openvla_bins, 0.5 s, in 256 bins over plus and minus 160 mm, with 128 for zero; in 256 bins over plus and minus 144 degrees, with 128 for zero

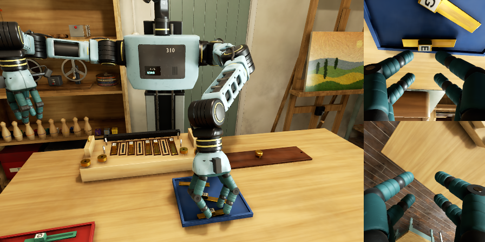R -453 -18 654, 0 92 40, 80 24 -54, 27, tips 19 -22 131, 19 22 131, -19 22 131, -19 -22 131. L 75 202 519, 8 100 4, 97 -9 24, 28, tips 19 22 131, 19 -22 131, -19 -22 131, -19 22 131. Base. Camera 442, 1 -92 -40

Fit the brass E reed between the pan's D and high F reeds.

128 128 128 128 128 128 63 128 128 128 128 128 128 128 128 128 128 128 128 128 133 131 128 128 128 64 128 128 128 128 128 128 128 128 128 128 128 128 128 128 128
